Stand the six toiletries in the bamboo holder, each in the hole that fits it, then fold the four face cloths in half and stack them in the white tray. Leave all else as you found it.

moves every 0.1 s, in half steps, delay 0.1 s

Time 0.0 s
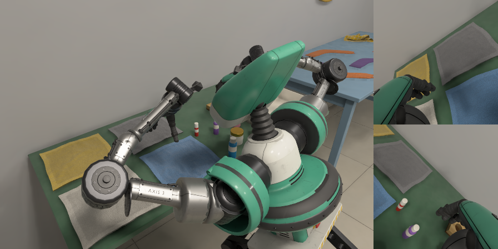C532 R535625498501600499426501567096t515488623i521606624m504606625r487607622l472604602e633601501 L471627444500600500575500433096t515512623i521394624m504394625r487393622l472396602e448602356

hold
R501494498 L501494498
R503484499e507480492 L503484499e498500508
R503472497502500501500e511460485 L503472497502500501500e497496510
R503460497e514442481 L503460497e500482506
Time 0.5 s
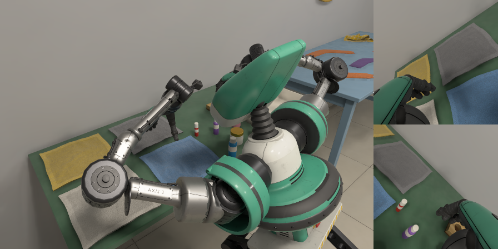C532 R535623498501600499426501567096t515488623i521606624m504606625r487607622l472604602e633600500 L472625444500600500575500433096t515512623i521394624m504394625r487393622l472396602e448602356

R503454497e513434479 L503454497e505474506
R503446499499500502500e512430476 L503446499499500502500e506472508
R500452500e510434480 L502452501e507470504
R500456500e510434482 L500454500e508466500
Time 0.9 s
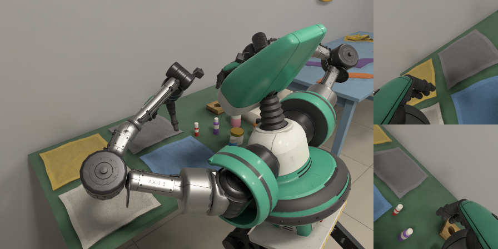C532 R536612497500600500426500567096t515488623i521606624m504606625r487607622l472604602e636586496 L472614443499600501575501433096t515512623i521394624m504394625r487393622l472396602e448597358

R500458500e507434483 L500458500e509466497
R500456500e507434483 L500458500e510464495
R500458500e507436485 L500458500502500501500e510464495
R500458500e505436485 L500458500e510464495
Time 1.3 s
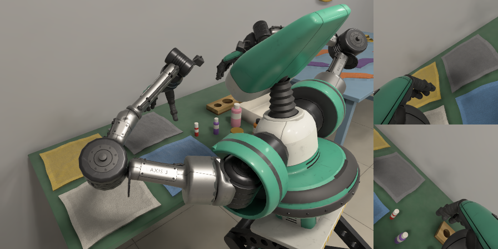C532 R536603498500600500426500567096t515488623i521606624m504606625r487607622l472604602e638572492 L472605443499600501575501433096t515512623i521394624m504394625r487393622l472396602e450590358

R500458500e505436485 L500458500e509466499
R500458500e505436485 L500458500e509464499
R500456500e502438486 L500458500e509464499
R500458500e502440488 L500458500e509464499
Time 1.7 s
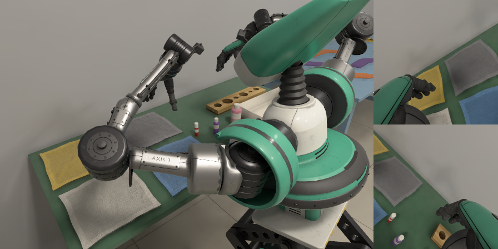C532 R536594498500600500426500567096t515488623i521606624m504606625r487607622l472604602e639558489 L472595443499600501575502433096t515512623i521394624m504394625r487393622l472396602e452582357

R498460499e501442490 L499460502e509466499
R499460502e501442490 L499460502e508466500
R499458502e499440489 L499458502498500499500e508468502
R499456502e499440489 L498456499e508468500
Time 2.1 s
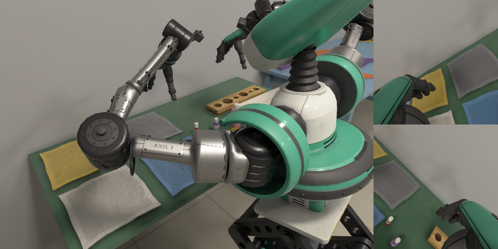C532 R536586498500600500426500567096t515488623i521606624m504606625r487607622l472604602e639545486 L472588444499600501575502433096t515512623i521394624m504394625r487393622l472396602e454575357

R498458499500500500500e499442491 L498458499e508470500
R498462499e498444493 L499464502e508474502
R497470501e497448495 L499472502501500498500e508478502
R499482502500500500500e499464497 L499482502e503492503
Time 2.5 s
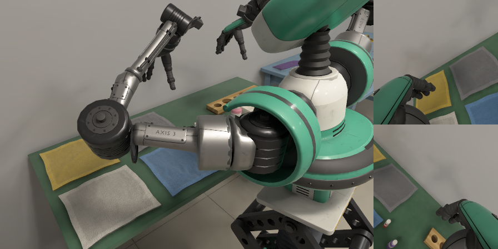C532 R535578498500600500426500567096t515488623i521606624m504606625r487607622l472604602e639533484 L472579444500600500575501433096t515512623i521394624m504394625r487393622l472396602e456568358

R499494502 Le502508507
hold
L497498501
R500496500500500500500
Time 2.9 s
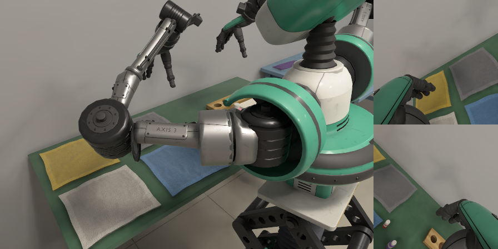C532 R535576498500600500426501567096t515488623i521606624m504606625r487607622l472604602e639528484 L471577444501600501575500433096t515512623i521394624m504394625r487393622l472396602e457568358

hold
hold
L503498499 B498496497
B495487492
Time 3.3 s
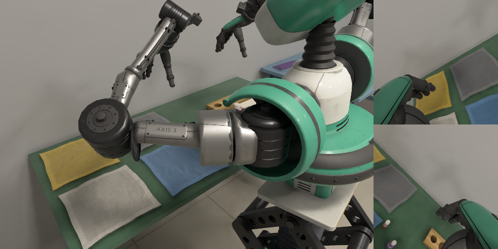C532 R535576498500600500426501567096t515488623i521606624m504606625r487607622l472604602e639528484 L471577444500600501575500433096t515512623i521394624m504394625r487393622l472396602e457568358

B492477485
B489469480
B486463475
B484458473
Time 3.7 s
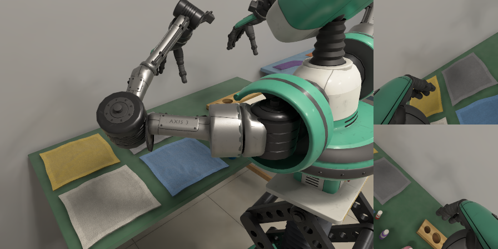C532 R546575503501600500429501570096t515488623i521606624m504606625r487607622l472604602e651528485 L481577452501600501572500430096t515512623i521394624m504394625r487393622l472396602e464568367

B483457472
B484459473
B486463475
B489469479
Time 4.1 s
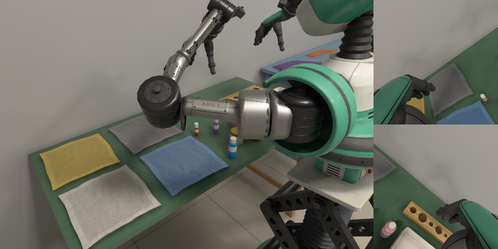C532 R574576514500600499435501576096t515488623i521606624m504606625r487607622l472604602e675528487 L505577468500600501566500425096t515512623i521394624m504394625r487393622l472396602e480568384

L494500498 B491477485
B495487491
hold
hold
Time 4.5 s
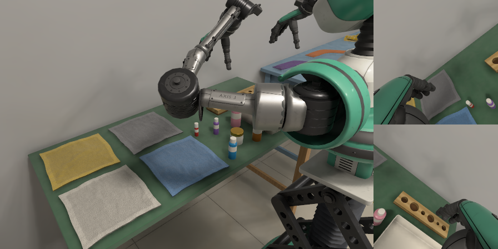C532 R591576519500600499438500579096t515488623i521606624m504606625r487607622l472604602e690528487 L519577477500600500562500422096t515512623i521394624m504394625r487393622l472396602e489568394

hold
hold
hold
hold
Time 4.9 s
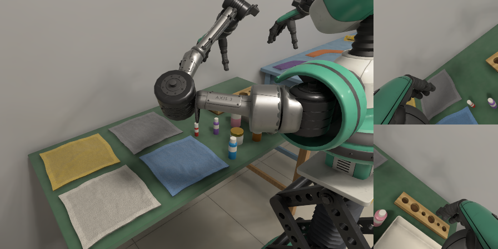C532 R589575519500600500438501579096t515488623i521606624m504606625r487607622l472604602e690528487 L517577476501600501562500422096t515512623i521394624m504394625r487393622l472396602e489568394

hold
hold
hold
hold
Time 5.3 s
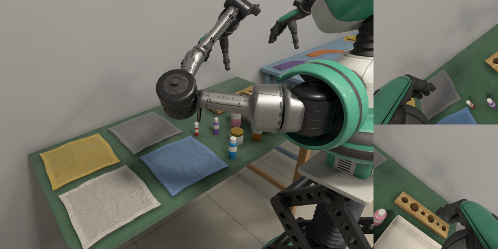C532 R590575519500600499438501579096t515488623i521606624m504606625r487607622l472604602e690528487 L518577476500600501562500422096t515512623i521394624m504394625r487393622l472396602e489568394

L494502492e496490480
L484506483e493486462
L472510470e491498449
L460512460e491508441
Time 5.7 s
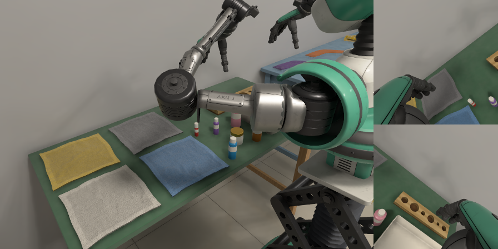C532 R590575519500600499438501579096t515488623i521606624m504606625r487607622l472604602e690528487 L516578474500600501562500422096t515512623i521394624m504394625r487393622l472396602e488567390

L450516451
L442520444
L439522439
L440520437
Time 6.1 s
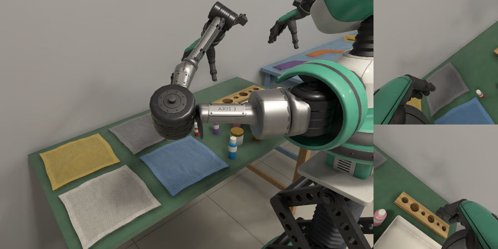C532 R590575519500600499438501579096t515488623i521606624m504606625r487607622l472604602e690528487 L504582463500600501562501422096t515512623i521394624m504394625r487393622l472396602e487569375

L441520440497500501500
L441522442
L449520449
L457514457
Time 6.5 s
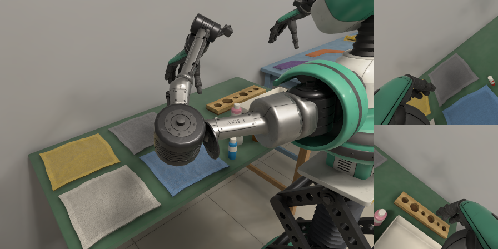C532 R590575519500600499438501579096t515488623i521606624m504606625r487607622l472604602e690528487 L493586451500600500562500422096t515512623i521394624m504394625r487393622l472396602e490571355

L468510469
L477508478
L489504488
hold
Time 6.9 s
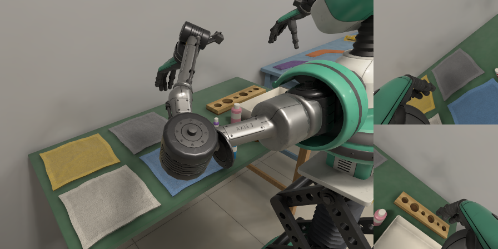C532 R590575519500600499438501579096t515488623i521606624m504606625r487607622l472604602e690528487 L486589444500600500562500422096t515512623i521394624m504394625r487393622l472396602e495570345

hold
hold
R502500501
R508502507500502500500 L500500500
R519504519499506502500
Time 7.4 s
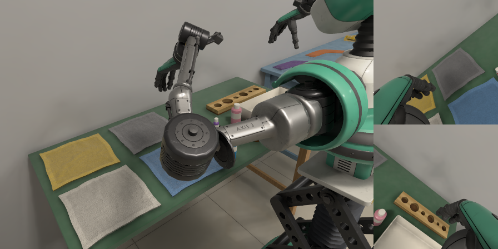C532 R590576519500600500438501579096t515488623i521606624m504606625r487607622l472604602e690528487 L486589444500600500562500422096t515512623i521394624m504394625r487393622l472396602e495570344

R530510530499510504500
R542518540499514504500
R551528545499518504500
R553538546497518503500
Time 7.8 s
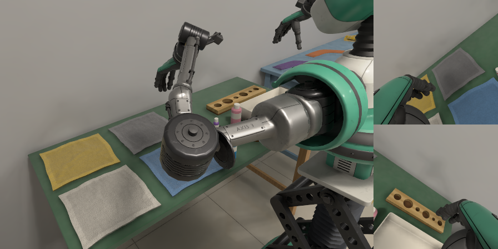C532 R596578525498600499444500583096t515488623i521606624m504606625r487607622l472604602e695535488 L485589444500600500562500422096t515512623i521394624m504394625r487393622l472396602e495570344

R550552543495518503500e529586520
R541566538493516502500e524600524
R525576527491512501500e513608527
R506582514492508500500e497608530 Le501500498
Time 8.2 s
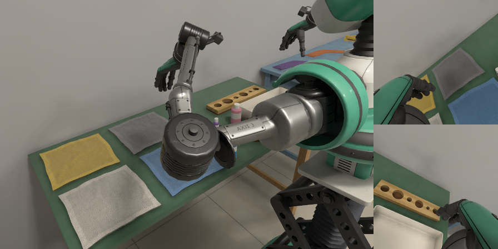C532 R605588533495600495455502589096t515488623i521606624m504606625r487607622l472604602e701553492 L486589444500600500562500422096t515512623i521394624m504394625r487393622l472396602e495570344

R483586501494504498500e480608536
R462584486494498498500e462608536
R441572473497492497500e446602540
R430562463499490497500e434588538
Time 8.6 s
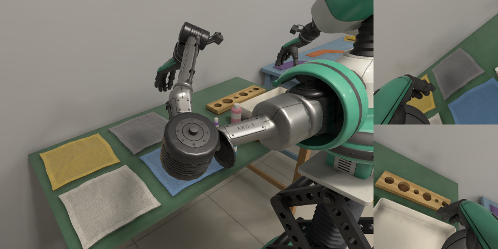C532 R601608533495599489456508590096t515488623i521606624m504606625r487607622l472604602e697576499 L486589444500600500562500422096t515512623i521394624m504394625r487393622l472396602e495569344

R419550456503486497500e426578536
R417536449507484498500e421564532
R420524448509484497500e422548528
R428516448509484497500e426536523
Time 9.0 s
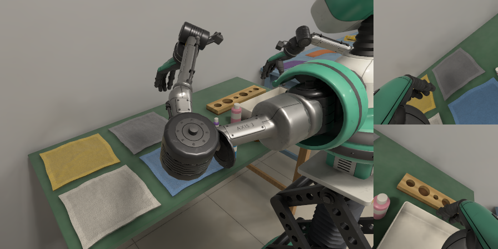C532 R584618523498600492447506585096t515488623i521606624m504606625r487607622l472604602e682593506 L486589444500600500562500422096t515512623i521394624m504394625r487393622l472396602e495569344

R439506454509486499500e436524518
R452504460508488500500e448518513
R465500470506490500500e462510509
R481500481504494499500
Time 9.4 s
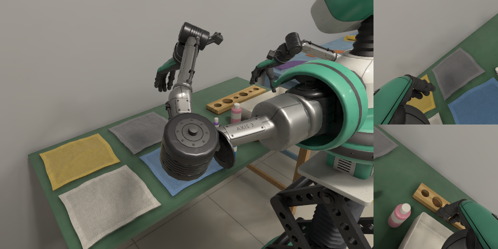C532 R573619515500600498440502580096t515488623i521606624m504606625r487607622l472604602e668599510 L485589444500600500562500422096t515512623i521394624m504394625r487393622l472396602e495570344

R492498493
hold
hold
hold
hold
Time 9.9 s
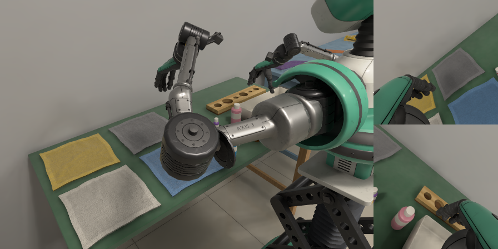C532 R570619513500600500438500578096t515488623i521606624m504606625r487607622l472604602e665599511 L486589444500600500562500422096t515512623i521394624m504394625r487393622l472396602e495569344

R501500498i501500500r500495501
Rm501500500r500472499l501485506
Ri502500500m502500500r501440477l505454502
Rr502441452l507437478
Rr504465447l506452454
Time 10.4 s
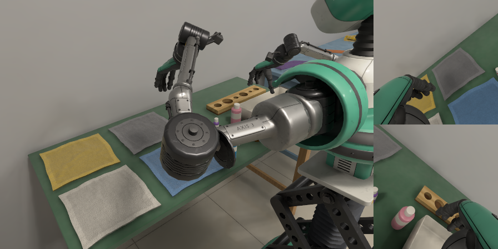C532 R570619513500600500438500578096t515488623i522605624m505606625r486575619l473586609e665599511 L486589444500600500562500422096t515512623i521394624m504394625r487393622l472396602e495569344

Rr502491467l504480458
Rr500500488l501498479
Rr500501497l500501493
R497500497t500504501i501493501m500496500r500500498l501501496
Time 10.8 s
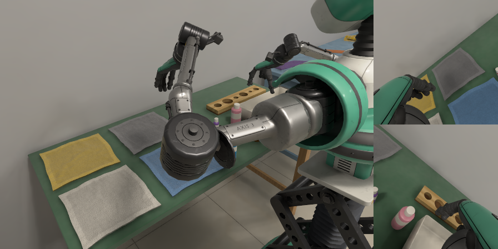C532 R570619513500600500438500578096t515488623i523606624m506606625r490540568l478538563e665599511 L486589444500600500562500422096t515512623i521394624m504394625r487393622l472396602e495569344

R487502490t500505501i501492501m500495500r500500499
R475506480t500504501i500493501m500495500
R464508468t500506501i500497500m500495500
R452510458t500505500m500495500
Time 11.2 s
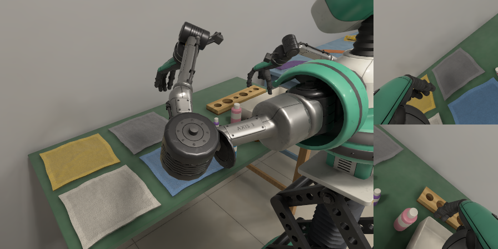C532 R568620510500600500438500578092t515492624i524598625m506602625r490540566l479539560e661601511 L486589444500600500562500422096t515512623i521394624m504394625r487393622l472396602e495569344

R441514446t500504501i500499500m500499500
R433516439t500510501i500495500m500496500r500500498l500500499
R429520438t500501500i500500499m501498500r500501500l500499500
R434530442t500499499i500501500r500500501l500500501e425516485
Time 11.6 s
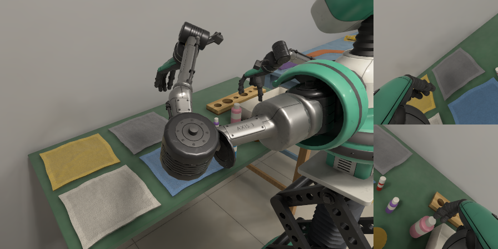C532 R556622500500600500438500578083t515498625i524595625m506598625r490540566l479539559e645606510 L486589444500600500562500422096t515512623i521394624m504394625r487393622l472396602e495569344

R445550449r500500501l500500501
R461562465
R481566481
R495560494
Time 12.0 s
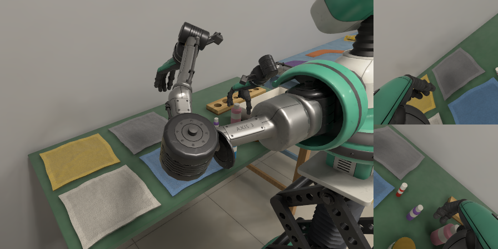C532 R544632489501600500438500578083t515498624i524596625m507596625r490540566l479539560e633610506 L485589443500600500562500422096t515512623i521394624m504394625r487393622l472396602e495570344

R502546501
R502530501
R500514500
hold
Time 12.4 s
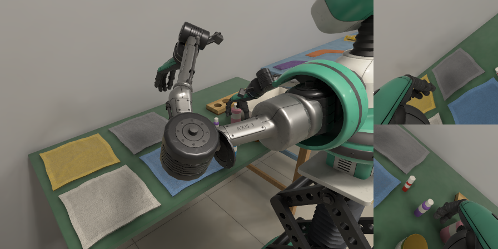C532 R544642488500600500438500578084t515497624i524596625m507596625r490540566l479539560e635614504 L486589444500600500562500422096t515512623i521394624m504394625r487393622l472396602e495570344

hold
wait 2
R502508501t500505500i500496500m500495500
R503520499i500495500
R503534497t500502500i500499500m499500500
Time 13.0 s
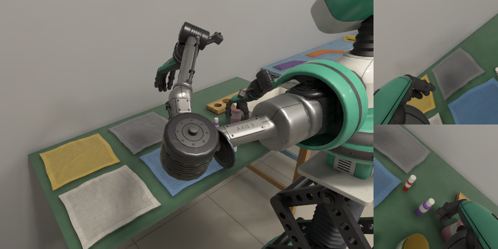C532 R543643488500600500438500578082t515498624i524596625m507595625r490540566l479539560e635614504 L486589444500600500562500422096t515512623i521394624m504394625r487393622l472396602e495570344

R504542495t500508501i500497500m500497500r500500499l500500499e512508495
R503548497t500501500i500499500m500499500r499500500e512508495
R503548499r500500501e511510493
R500542500r500500501l501500500e509510492
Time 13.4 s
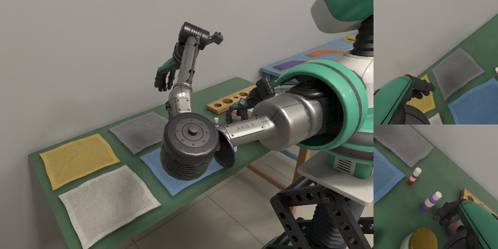C532 R544652487500600500438500578071t515505625i524591625m506591625r490540566l478539559e638616503 L486589444500600500562500422096t515512623i521394624m504394625r487393622l472396602e495569344

R500534500
R500524500t500499500
R502516501
R502508501
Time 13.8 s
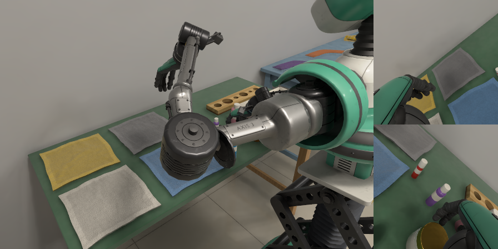C532 R544659488500600500438500578073t515503624i524591625m507591625r490540567l479539559e639618501 L486589444500600500562500422096t515512623i521394624m504394625r487393622l472396602e495569344

hold
hold
Rt500503500i500498500m500497500
Rt500505500i500495500m500495500
R500500500t500505500m500495500
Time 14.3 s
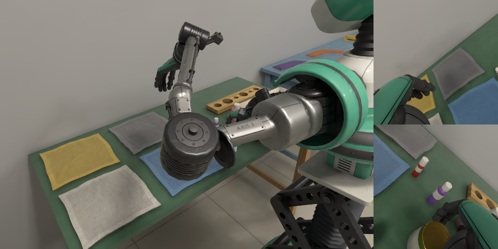C532 R544660488500600500438500578073t515502624i524591625m507591625r490540567l479539559e639618501 L486589444500600500562500422096t515512623i521394624m504394625r487393622l472396602e495569344

Rt500505500i500495500m500495500
Rt500505500i500495500m500495500
Rt500505500i500495500m500495500
Rt500505500i500495500m500495500
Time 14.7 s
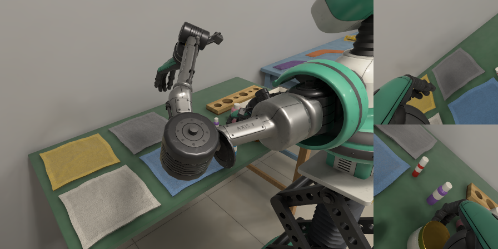C532 R544661488500600500438500578059t515509624i524584625m506583625r490540567l479539559e639618501 L486589444500600500562500422096t515512623i521394624m504394625r487393622l472396602e495569344

Rt500504500i500495500m500495500
Rt500504500i500495500m500495500
Rt500499500i500499500m500499500
Rt500508499i500497499m500497499r500500499
Rt501516498i499494499m500494498r500500497l500500498
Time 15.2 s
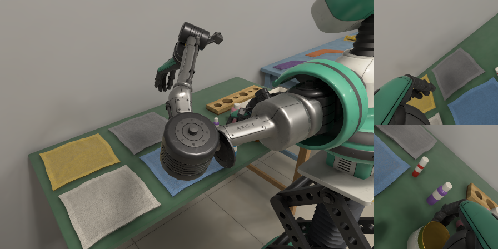C532 R544661488500600500438500578052t515512624i524580625m506579625r490540566l479539559e639618501 L486589444500600500562500422096t515512623i521394624m504394625r487393622l472396602e495569344

Rt501522497i499491499m500491498
Rt501520497r500500497l501500497
Rt501521497i499489499m500489498r500500497
Ri499488499r500500497l501501497
Rr500500497
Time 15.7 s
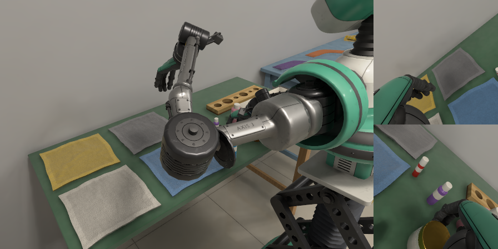C532 R544661488500600500438500578049t515515624i524579625m507578625r490540563l479539556e639618501 L486589444500600500562500422096t515512623i521394624m504394625r487393622l472396602e495569344

R500498500r500500497l500500498
R500490500l500500498
R500478500r500501497l500500498
R501466498
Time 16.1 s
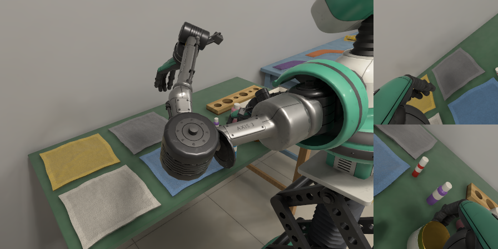C532 R544660488500600500438500578049t515514624i524579626m507578625r490540560l479540554e639618501 L486589444500600500562500422096t515512623i521394624m504394625r487393622l472396602e495569344

R499454497
R498440499t502521496i499490498r500501498l500501499
R500430500e485480514
R500420500e480474517
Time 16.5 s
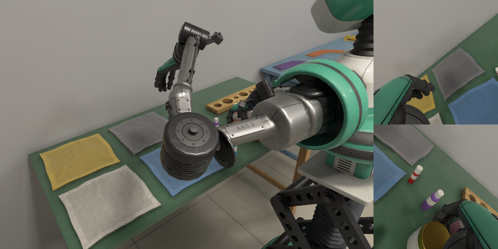C532 R544651487500600500438500578049t515514624i524579626m507578625r490541557l479540552e638616502 L486589444500600500562500422096t515512623i521394624m504394625r487393622l472396602e495569344

R499412502r499502499l500501499e476472516
R500410515e480470517
R501416532e488468519
R502436555
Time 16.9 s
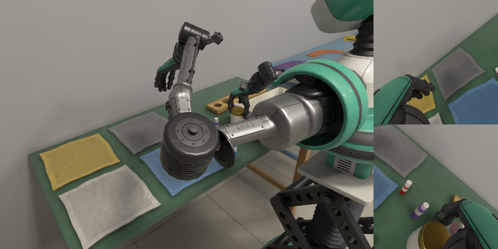C532 R544633489500600500438500578049t515514624i524579625m507578625r490543556l478542551e633610506 L485589444500600500562500422096t515512623i521394624m504394625r487393622l472396602e495569344

R502460576
R504480589
R504492594
R503498593
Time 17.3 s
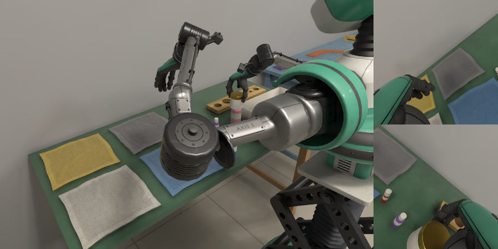C532 R544624503500600500438500578049t515514624i524579625m507578625r490543556l478542551e636605510 L485589444500600500562500422096t515512623i521394624m504394625r487393622l472396602e495569344

R503498593
R503498593
R503498593
R503500591e512482510
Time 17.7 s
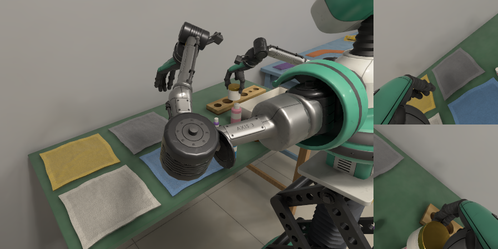C532 R544624523501600500438501578049t515514624i524579625m507578625r490543556l478542551e641602512 L486589444500600500562500422096t515512623i521394624m504394625r487393622l472396602e495569344

R503498591
R503498593
R501498592
R501498590
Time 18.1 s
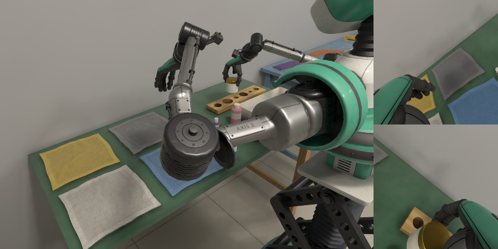C532 R544624543501600500438501578049t515514624i524579625m507578625r490543556l478542551e641599513 L486589444500600500562500422096t515512623i521394624m504394625r487393622l472396602e495570344

R503502591
R502512589
R502530580
R501552563
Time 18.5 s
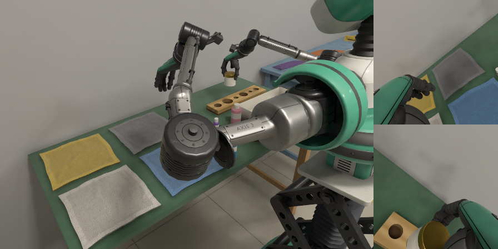C532 R545625563501600499438501578049t515514624i524579625m507578625r490543556l478542551e637596514 L486589444500600500562500422096t515512623i521394624m504394625r487393622l472396602e495570344

R501572542
R500578521
R498572506
R501560498e502516492
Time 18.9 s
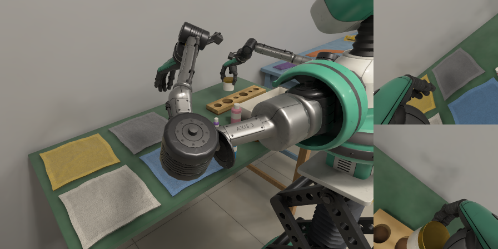C532 R545639573500600499438501578049t515514624i524579625m507578625r490543556l478542551e634598512 L485589444500600500562500422096t515512623i521394624m504394625r487393622l472396602e495570344

R501548496
R501536498
R499526497
R498510499
